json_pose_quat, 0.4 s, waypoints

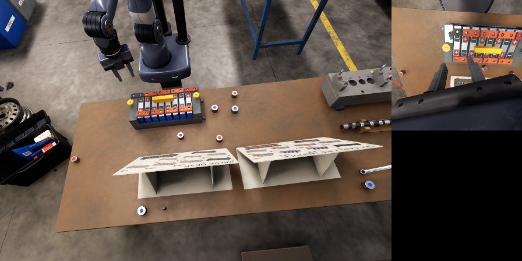R 341 -83 1146, 0 0 -100, -34 94 0, 42. Base. Camera 925 194 1756, -44 -2 -90, 8 99 -7
{"arm": {"position": [0.341, -0.083, 1.146], "rotation": [0.002, -0.173, 0.985, -0.002], "gripper": 0.042}, "base": [0.000, 0.000, 0.000]}

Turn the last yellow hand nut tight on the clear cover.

{"arm": {"position": [0.333, -0.047, 1.232], "rotation": [0.001, -0.402, 0.916, -0.001]}}
